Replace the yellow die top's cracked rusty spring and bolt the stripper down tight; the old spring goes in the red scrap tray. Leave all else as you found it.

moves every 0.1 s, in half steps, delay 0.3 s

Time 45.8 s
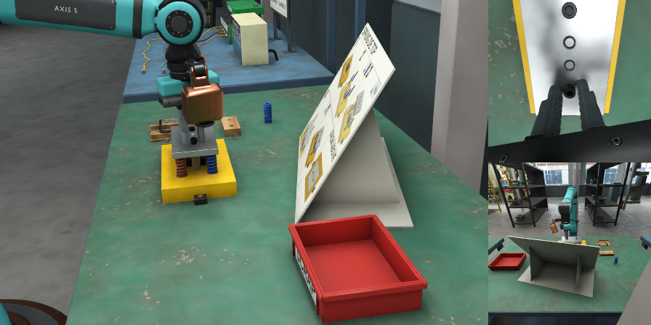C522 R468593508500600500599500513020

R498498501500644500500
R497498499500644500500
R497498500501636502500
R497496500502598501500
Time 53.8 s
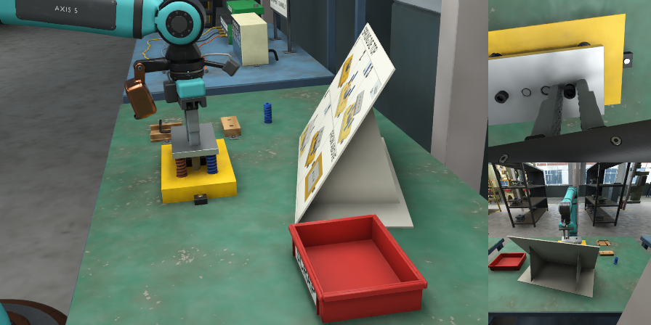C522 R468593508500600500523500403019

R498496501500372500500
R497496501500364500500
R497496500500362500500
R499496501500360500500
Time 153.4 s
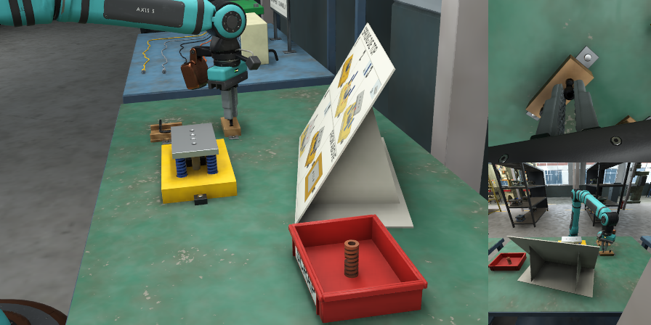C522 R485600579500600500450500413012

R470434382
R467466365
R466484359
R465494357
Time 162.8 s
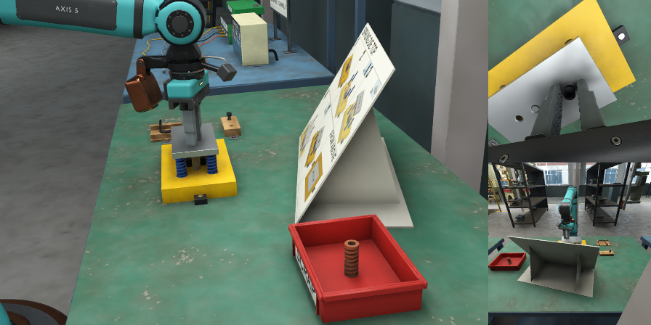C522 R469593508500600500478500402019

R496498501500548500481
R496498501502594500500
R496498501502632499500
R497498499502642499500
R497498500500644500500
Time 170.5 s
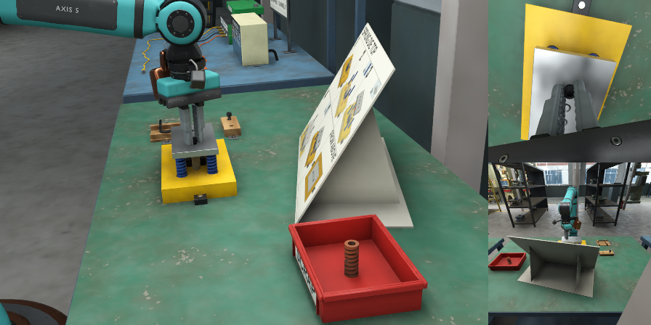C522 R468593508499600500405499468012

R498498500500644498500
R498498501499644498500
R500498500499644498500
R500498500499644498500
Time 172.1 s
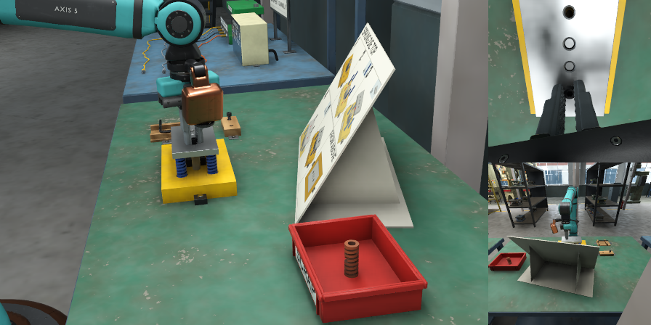C522 R468593509500600501599500513012

R498498499498644501500
R499498498501644502500
R499498498501636502500
R498498499500598500500
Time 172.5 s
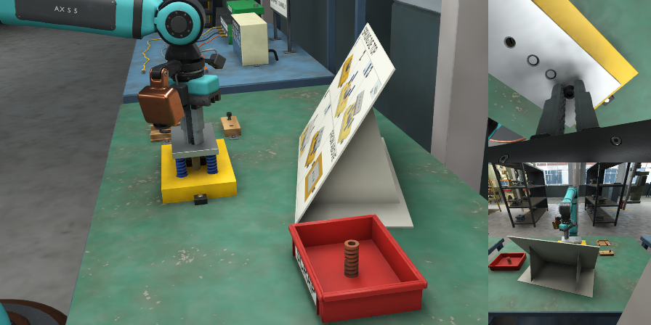C522 R468593508501600500577499436012

hold
R498498499500518500500
hold
hold
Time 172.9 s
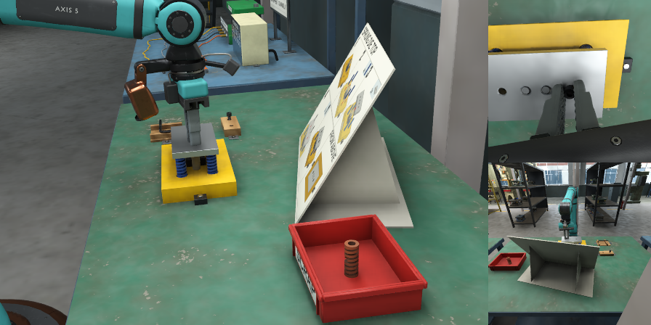C522 R469593508500600500524500403012

hold
R498498500500454500510
R498498500500406500507
R498498499500368500500
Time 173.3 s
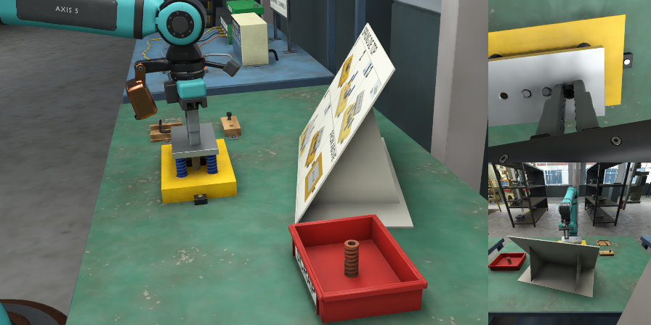C522 R469593508500600500523500403012

R497498501500358500500
R497498500498356499500
R497496500499356499500
R496496500499356498500
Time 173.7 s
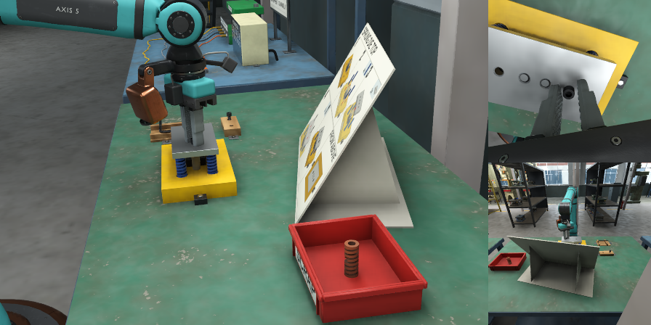C522 R469593508500600500574500433019

R496496501500356500500
R496498500500356500500
R498498500500356500500
R498498499500356500500
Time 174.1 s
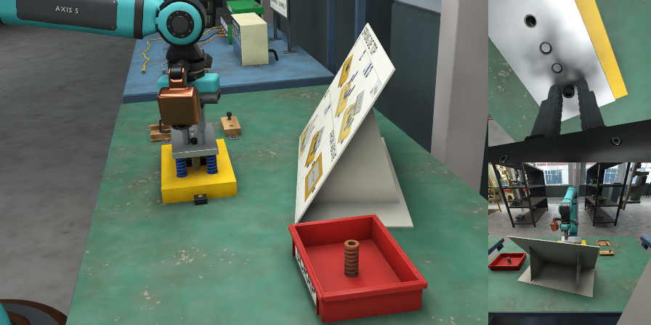C522 R468593508500600500600500510019

R497496501500356500500
R497496500500356500500
R497496500502356499500
R497498499502356499500
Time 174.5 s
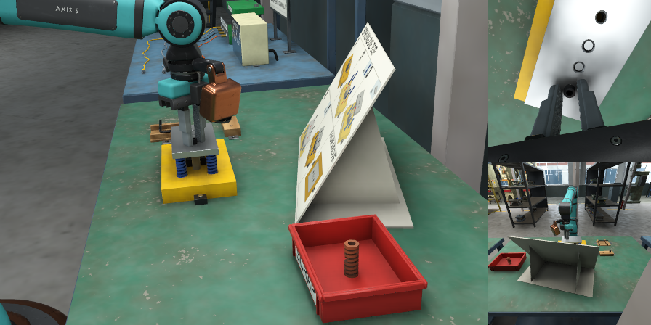C522 R468593508500600500560501580019

R498498500502356500500
R498498502500356500500
R498498502500356500500
R497498501500356500500
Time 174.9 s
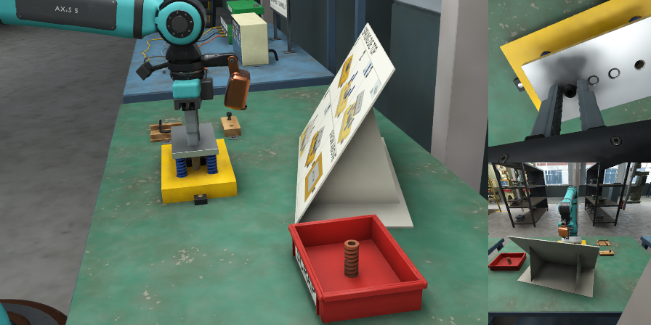C522 R468593508500600500481500598019

R497496500500356500500
R497496500500356500500
R497496499500356500500
R497498499500356500500
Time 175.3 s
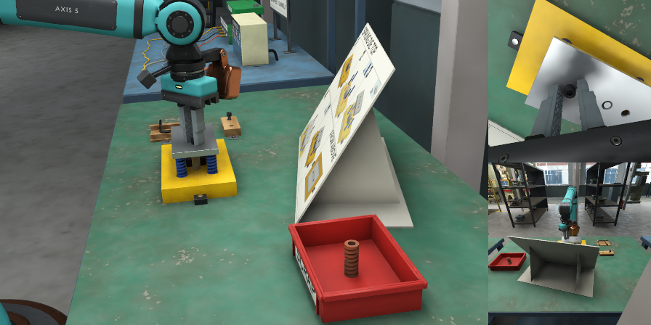C522 R468593508500600500414500552019

R498498500500356500500
R498498500500356500500
R498498501500356500500
R497498501499356502500
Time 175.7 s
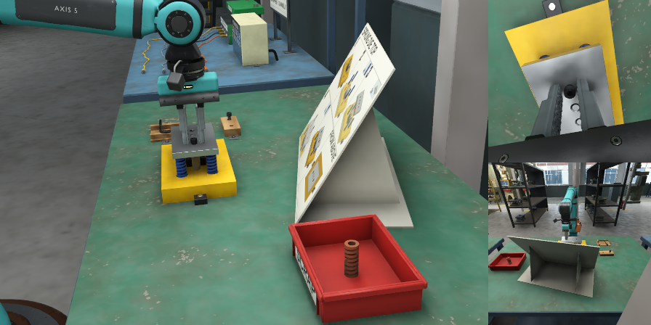C522 R468593508500600500404500472019

R499496502499364502500
R498496501498402501500
R498496501500446500500
hold
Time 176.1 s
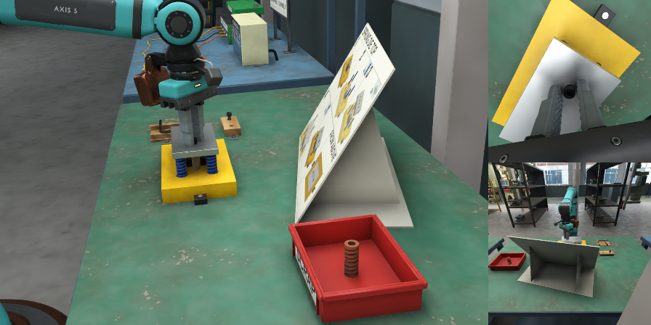C522 R468593508500600500456500410019

hold
hold
hold
R498498500500548500481
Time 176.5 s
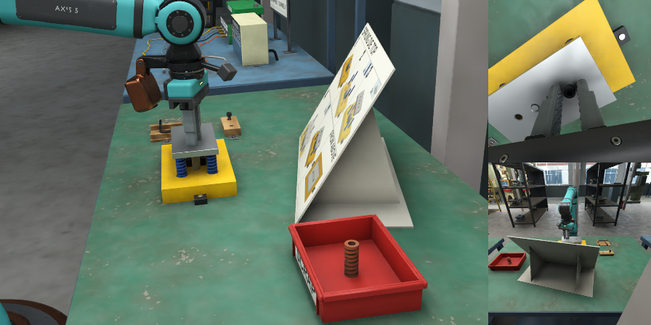C522 R468593508500600500478500402019

R498498500500594500500
R498498501500632500500
R497498499500642500500
R497498500500642500500
R497498500500644500500
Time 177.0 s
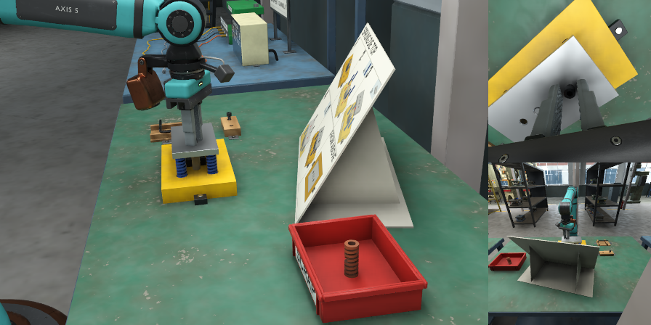C522 R469593508500600500450500413019

R497498501501644498500
R497498501501644498500
R498498502500644498500
R498498500500644500500
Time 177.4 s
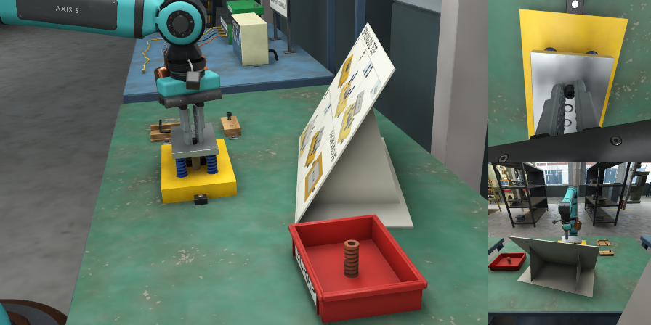C522 R468593508499600500402499478013

R498498501499644498500
R500498500499644498500
R500498500499644498500
R500498500498644499500
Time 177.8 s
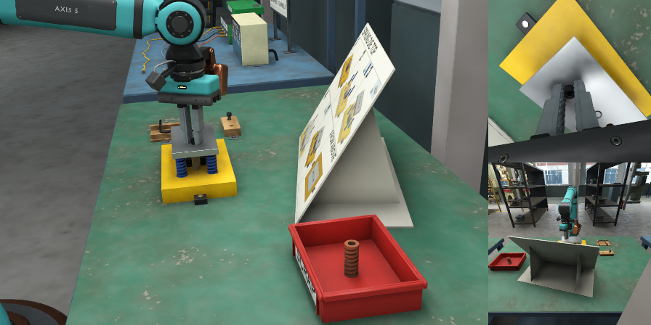C522 R468593508499600500418499557013

R500498500498644499500
R500498500498644500500
R500498500500644498500
R500498500500644498500
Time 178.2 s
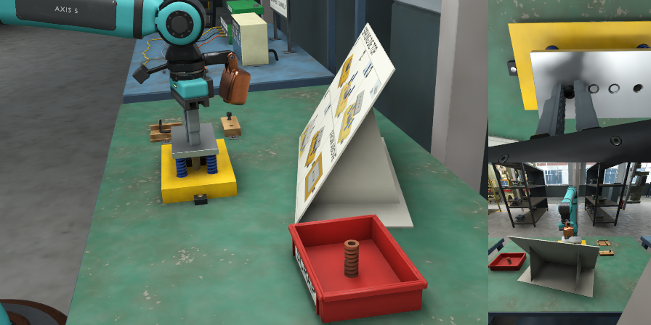C522 R468593508499600500487500599013

R499498498499644498500
R501498497498644501500
R500498497500644500500
R499498497498644499500
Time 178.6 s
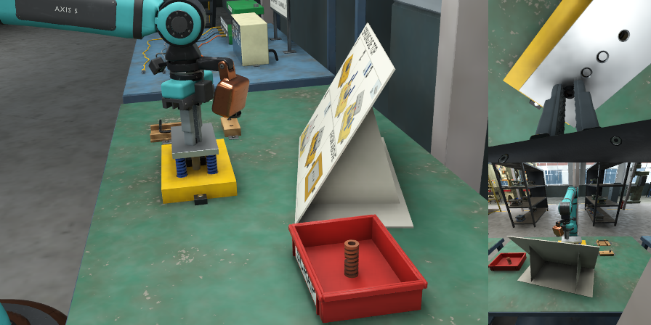C522 R468593509500600501565500576013

R499498497498644499500
R498498498498644500500
R498498498500644500500
R498498499500644500500
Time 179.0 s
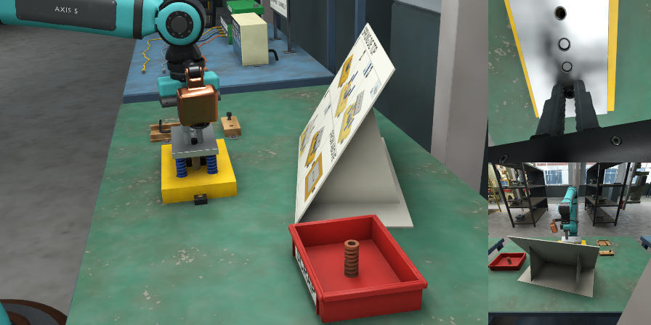C522 R468593509500600501600500503013

R499498498500644500500
R497498497501636502500
R497498498502598501500
R496498498500554500500
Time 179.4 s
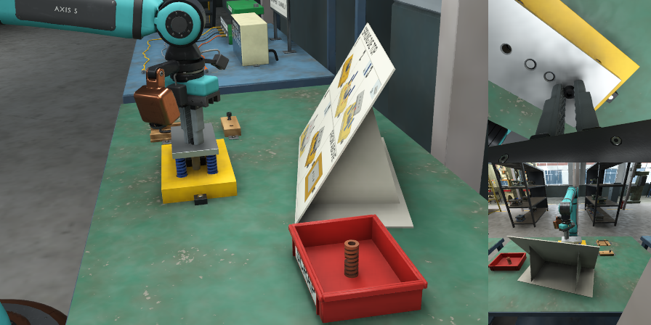C522 R469593509501600500570500428013

hold
hold
hold
hold
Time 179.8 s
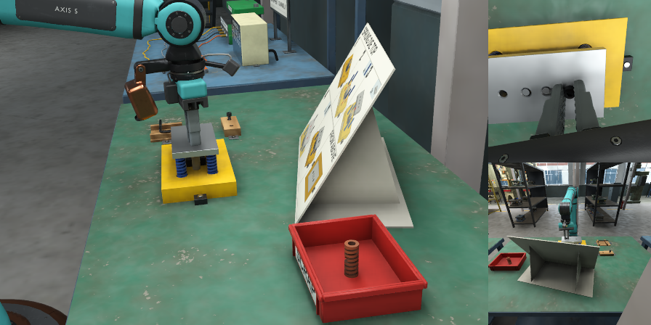C522 R469593508501600500523500403013

R496498499500452502510
R496498499500406502507
R498498499499368502500
R498498499500358500500
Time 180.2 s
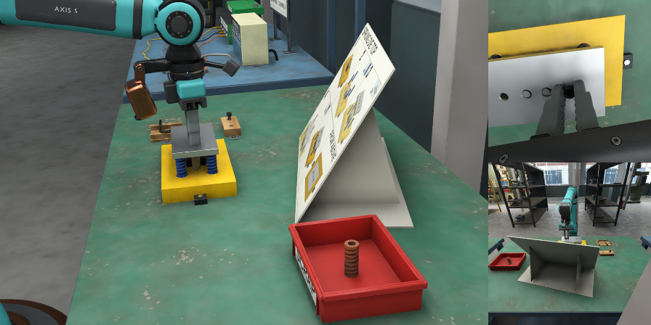C522 R468593508501600500526500403020

R497496500498356499500
R497496500499356499500
R497496502499356498500
R498498501500356500500
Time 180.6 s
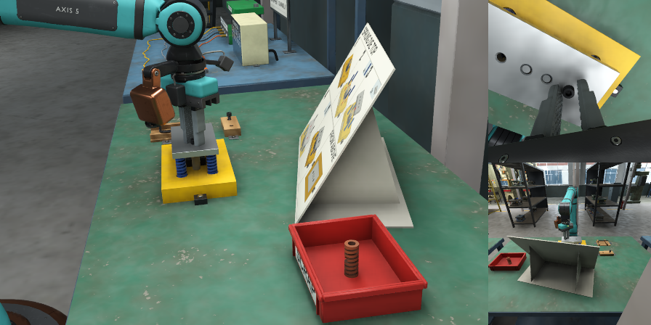C522 R469593508499600500586501450020

R498498500500356500500
R498498500500356500500
R497496501501356498500
R497496501501356498500
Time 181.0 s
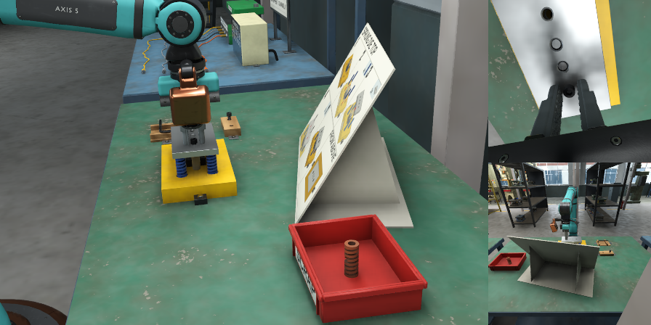C522 R468593508500600500595500530020

R497496500500356500500
R497498500500356500500
R498498501500356500500
R498498500500356500500
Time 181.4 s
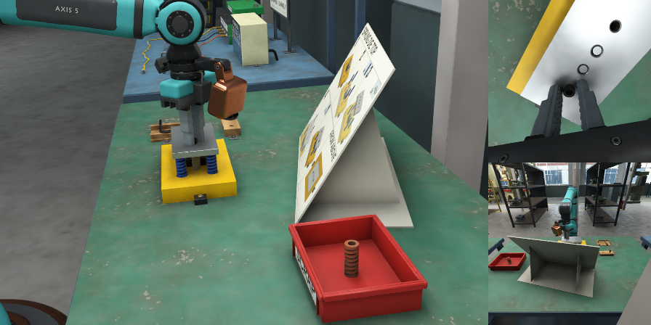C522 R468593508500600500542500591020

R498498500500356500500
R498498500500356500500
R497498501500356500500
R497496500500356500500
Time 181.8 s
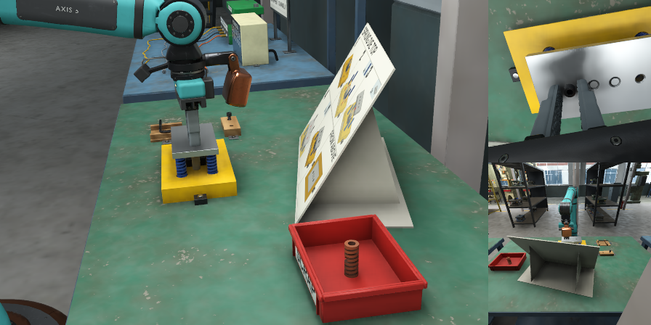C522 R469593508500600499461500592020

R497496500500356500500
R497496499501356502500
R497498499501356502500
R498498500500356502500
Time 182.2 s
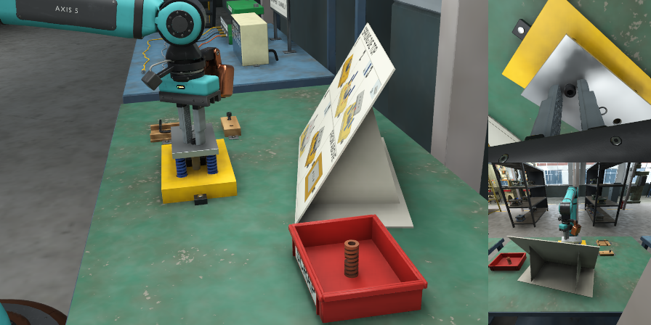C522 R469593508500600499406501533020

R498498500500356500500
R498496501500356500500
R497496501500356500500
R497498500500362500500
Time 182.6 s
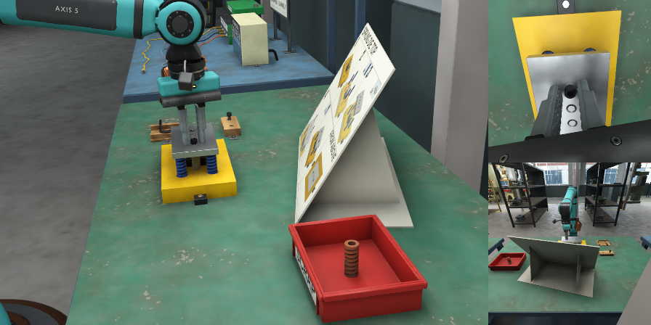C522 R469593508500600500412500452020

R498498501500402500500
R498498501500446500500
hold
hold
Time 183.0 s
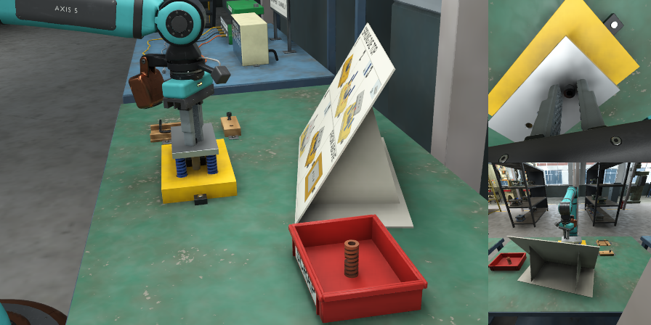C522 R468593508500600500471500404020

hold
hold
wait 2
R496498501
hold
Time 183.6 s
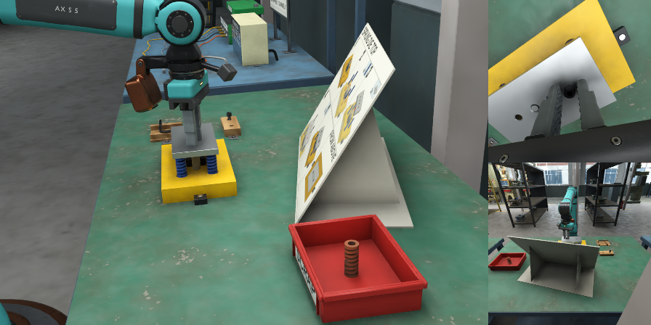C522 R468593508500600500478500402020

hold
R496496501500546500481
R498496500500594500500
R498498501500632500500
R498498501500642500500
R498498501500644500500
R497498500500644500500
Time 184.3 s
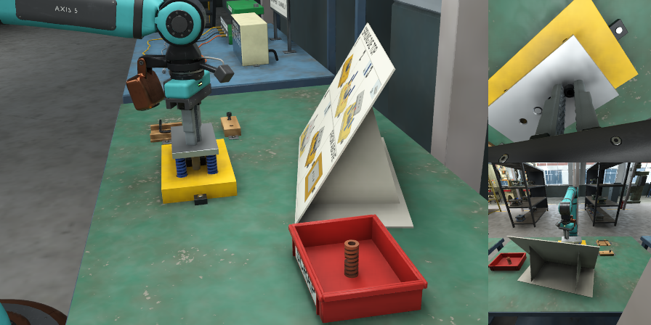C522 R468593508500600500450500413012

R497498501500644500500
R497498501501644498500
R498498500500644498500
R498498500500644498500
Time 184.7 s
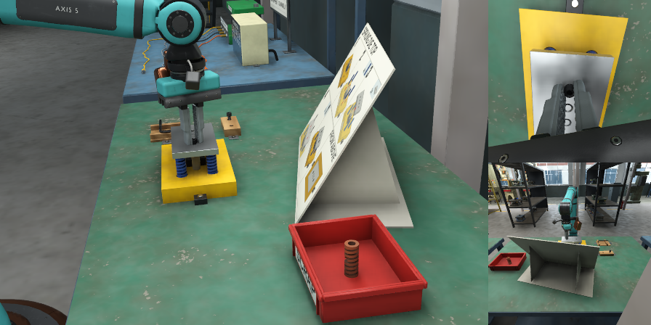C522 R468593508500600500402500478012

R498498501499644498500
R498498501500644500500
R497498500500644500500
R497498500500644500500
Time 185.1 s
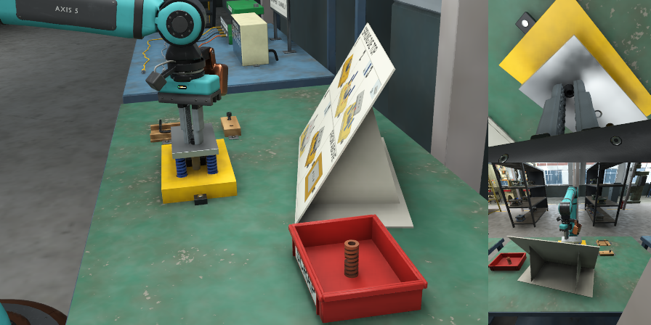C522 R468593508500600500418500557012

R497498501498644499500
R498498500498644500500
R498498500498644500500
R498498500500644500500
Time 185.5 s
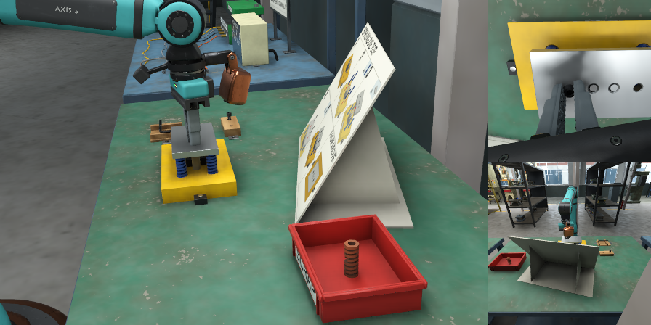C522 R468593508500600500487500599012

R498498501500644500500
R497498499500644500500
R497498500500644500500
R497498501500644500500
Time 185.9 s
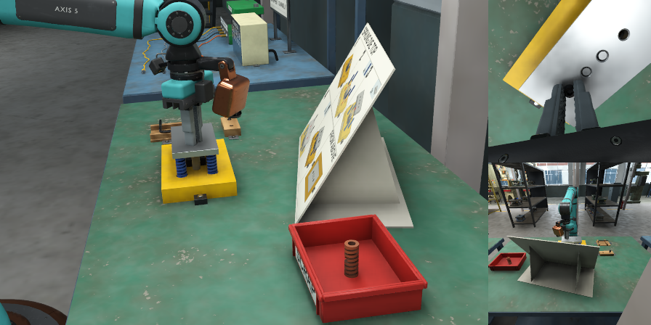C522 R468593508500600500565500576012

R497498501500644500500
R498498500500644500500
R498498500500644500500
R498498501500644500500
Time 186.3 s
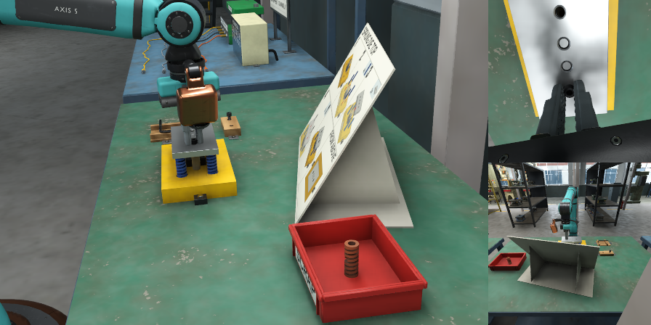C522 R468593508500600500600500503012

R498498501500644500500
R497498500500636500500
R497498500500598500500
hold
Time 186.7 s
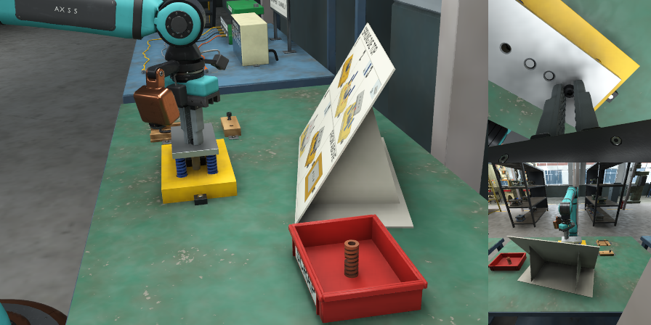C522 R468593508500600500570500428012

R497498501500518500500
hold
hold
hold
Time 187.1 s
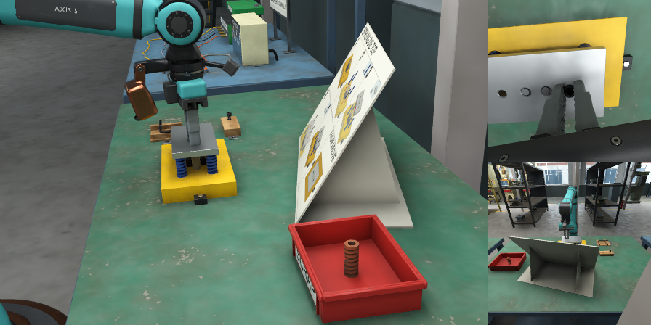C522 R468593508500600500524500403012

R498496501500454500510
R498496500500408500507
R498496499500368500500
R498498499500358500500
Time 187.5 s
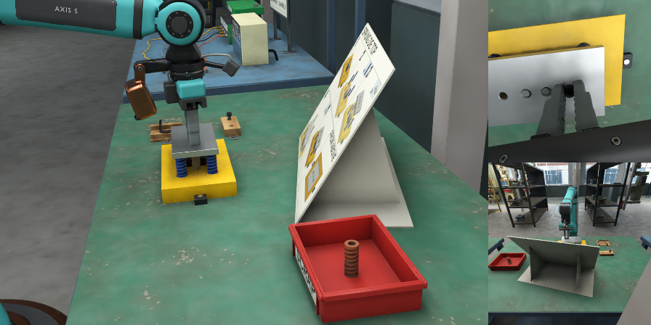C522 R468593508500600500523500403013

R497498500500356500500
R496498501500356500500
R497498502500356500500
R498496501500356500500
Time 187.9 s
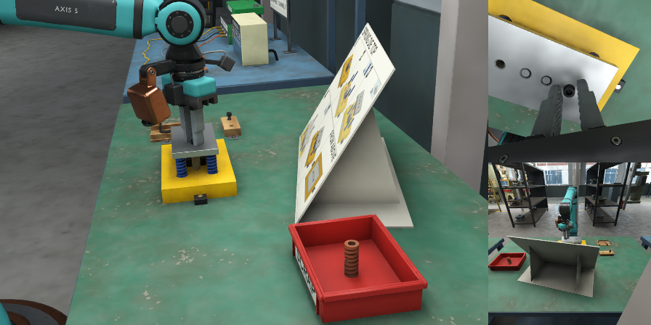C522 R468593508500600500581500441019

R498496500500356498500
R498496500500356498500
R496498501501356498500
R497498501500356500500
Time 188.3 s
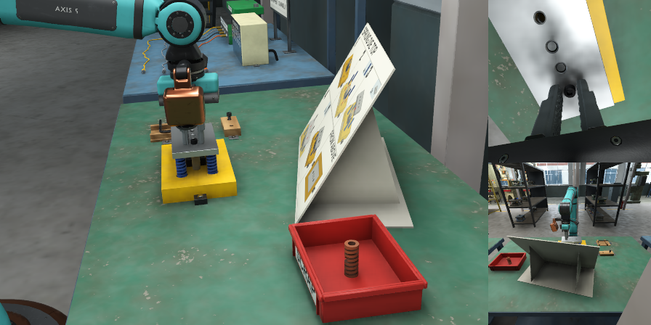C522 R468593508499600500598501520019

R497498500500356500500
R497496500500356500500
R497496499500356500500
R498496500500356498500
